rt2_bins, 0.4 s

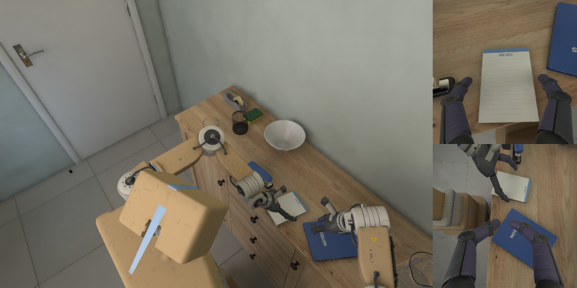R 484 -103 165, 0 50 -87, 100 0 0, 16, tips 0 -16 146, 0 16 146. L 505 61 30, 63 -13 -76, -21 -98 0, 121, tips 0 69 146, 0 -69 147. Camera -1 -316 1131, 33 57 -76, 81 -58 -8

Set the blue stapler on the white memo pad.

0 128 128 128 128 128 128 224 128 128 128 128 128 128 129 135 176 130 138 146 10 128 128 128 128 128 128
